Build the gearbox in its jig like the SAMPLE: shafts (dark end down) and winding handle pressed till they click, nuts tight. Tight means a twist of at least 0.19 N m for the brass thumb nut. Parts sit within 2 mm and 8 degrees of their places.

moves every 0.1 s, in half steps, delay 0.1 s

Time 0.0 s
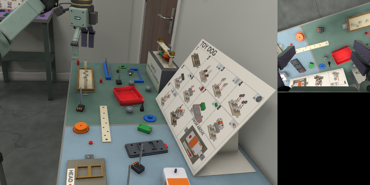C527 R460571449500600500511500599120e410539518

hold
R501506512
R505514528500498500460
R512528555500494500460
R518538579500492500460
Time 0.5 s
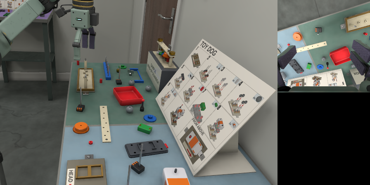C527 R461574455500600500509500600111e408543521

R524544597500488500460e460542538
R529544601500484500460e461536532
R533540604502482500460e465534528
R535536610502478500460e469530523
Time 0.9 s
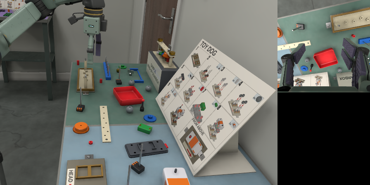C527 R467584477499600499498501600075e400552529

R535532610502476498460e473526519
R535530612502476498460e469504511
R531524606502480500461e470486503
R526520599502480500500e478494503
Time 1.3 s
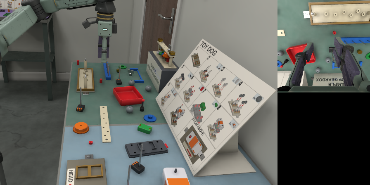C527 R475591501499600500481500598039e394554531

R520516583502484498500e492504504
R517514569502486498500
R512510551500490498500
R507506532502494498500
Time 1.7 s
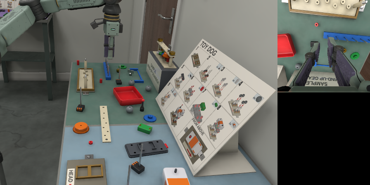C527 R478594516500600499471501596018e392556532

R505502516
R504500506
R502500500500500500500
hold
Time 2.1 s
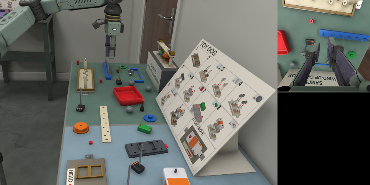C527 R479594518500600500470500595018e392556532

hold
R498512500
R498532498
R498544498500498500500
R498546498
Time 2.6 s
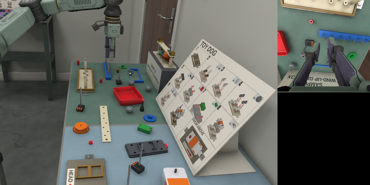C527 R478599518500600500470500595018e392559533

R498540500
R498534500
R500528500
R500524500
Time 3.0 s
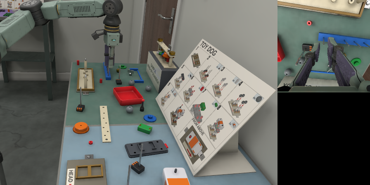C527 R478607518500600500469500595018e391563535

R500518500
R500508500500500500482
hold
hold
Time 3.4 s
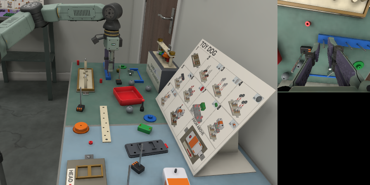C527 R478610518500600500469500595016e391564535

hold
hold
hold
hold
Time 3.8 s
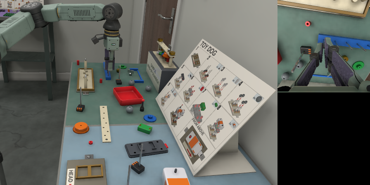C527 R478610518500600500469500595003e391564535

hold
hold
R500486500
R498466498
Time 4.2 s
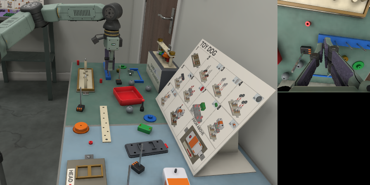C527 R478610518500600500469500595002e391563535

R487446483
R470432459
R451436436500502500500
R438450419500504500500
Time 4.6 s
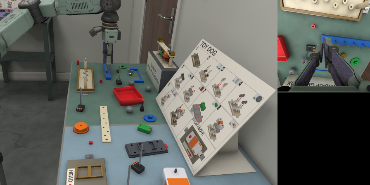C527 R474597512500600500469500595003e387556533

R429476421e460474496
R429504433498500502500
R442526451496498502500
R467540474
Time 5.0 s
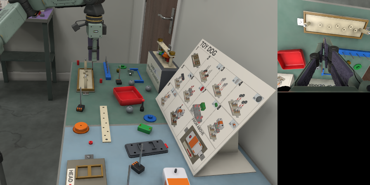C527 R459594496501600501470499595003e378554534

R486540489498498502500
R496530498
R498520500
hold
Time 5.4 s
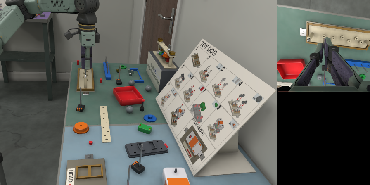C527 R456602494500600500469500595003e377557535

hold
hold
R502506502
R504514502
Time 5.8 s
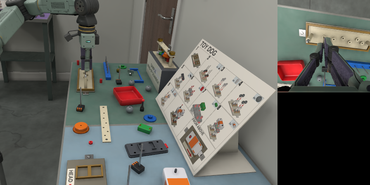C527 R456603494500600500469500595003e377558535

R502516500
R500516500
R500518500
R500518500
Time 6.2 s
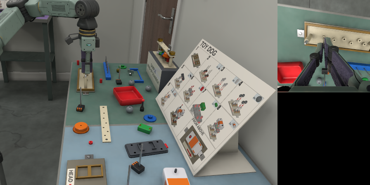C527 R456606494500600500469500595003e377560535

R500516500
R500516502
R500518502
hold
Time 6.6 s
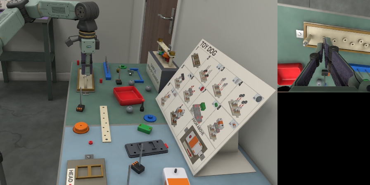C527 R456608494500600500469500595003e377560536

hold
R500508500
R500502500500500500510
R500500500500500500506
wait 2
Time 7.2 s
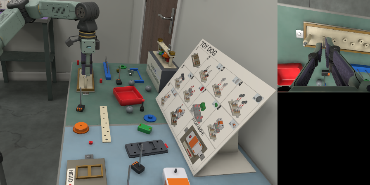C527 R456608494500600500469500595012e377560536

R500496500
R500480500
R500460502
R502446510500490500500
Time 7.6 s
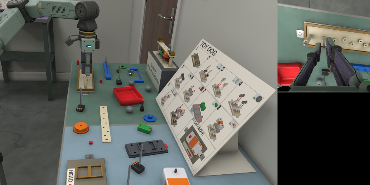C527 R456605494500600500469500595012e377558535

R501442522500478500506e491462488
R502452544500458500500
R505466562500440500500
R507482572500432502500
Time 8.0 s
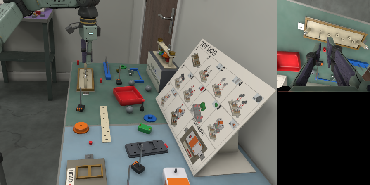C527 R457593501500600500447500585018e374551533

R509492572500432500500
R509494574502432500500e490494498
R509496574502432500500e500510504
R513500575500432500500
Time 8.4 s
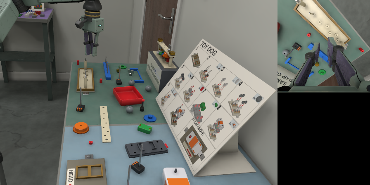C527 R459591517500600500412500548018e372550532

R515504575502432500500
R515506573502434500500
R517512575502434498500
R519520577502436498500
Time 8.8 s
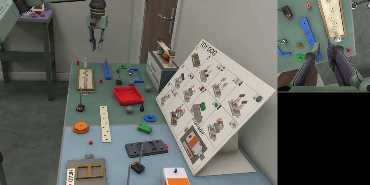C527 R462592534499600499400499498018e374550532

R521526575502438500500
R521530567502444500500
R519534561502450498500
R518532553502458498500
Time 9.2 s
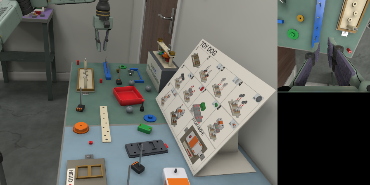C527 R466598549499600500411499454018e379552533

R514526539502470498500
R509520526502480500500
R505514518500488500500
R504508508500494498500
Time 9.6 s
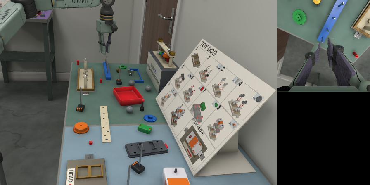C527 R468603557499600500423500437018e382554533

hold
hold
hold
R500490500500490500500
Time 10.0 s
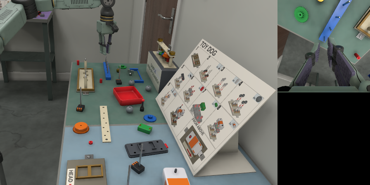C527 R469604558500600500424500435018e382554533

R500480498500476500500
R500482496500458500500
R500490496500440500500
R498494496500430500500
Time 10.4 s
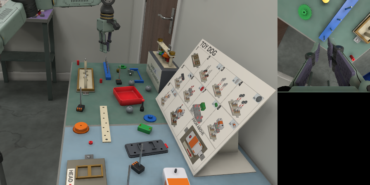C527 R469601557500600500442500419018e382551532

R498498494500426500500e498502502
R498500496500428500500
R498504496500436500500
R498508498500448500500
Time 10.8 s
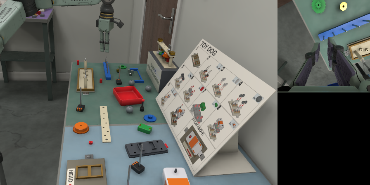C527 R468600557500600500491500400018e382550532

R498512498500458500500
R498514500500474500500
R500514500500488500500
R500510500
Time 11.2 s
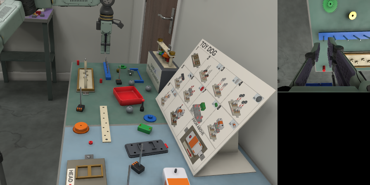C527 R468603556500600500517500402018e381550532

hold
hold
hold
R500504500500488500500
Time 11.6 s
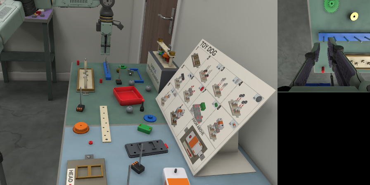C527 R468604556500600500518500402018e381550532

R500508498500478500500
R500514498500482500500
R500520500500490500500
R500524500
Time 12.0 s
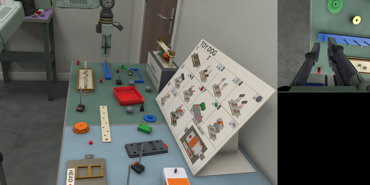C527 R468607556500600500530500405018e381551532

R498526500500498500500
R498524500
R500518500
R500510500
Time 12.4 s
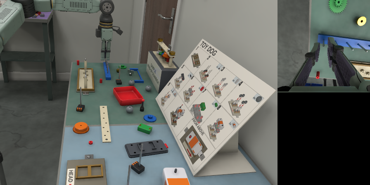C527 R468612556500600500531500405018e380553533

R500504500500500500482
hold
hold
hold
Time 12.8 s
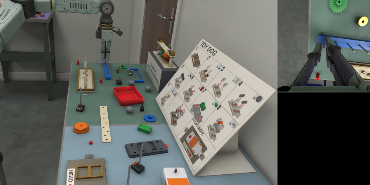C527 R468612556500600500531500405004e380553533

hold
hold
hold
hold
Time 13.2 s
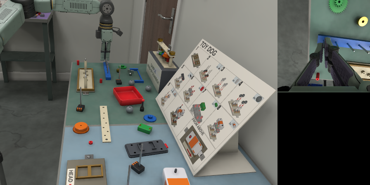C527 R468612556500600500531500405003e380553533

R500496500
R500480498
R496462494500496500500
R485452475500478500500e482492497
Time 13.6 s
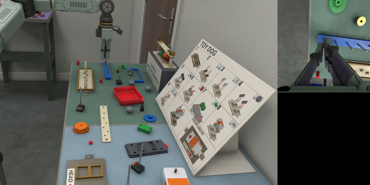C527 R467608555500600500532500405003e380551533

R474452455500462500500e468496501
R469450439500450500500e462496500
R467450430498444500500e466498500
R465462424498442502500e468500499
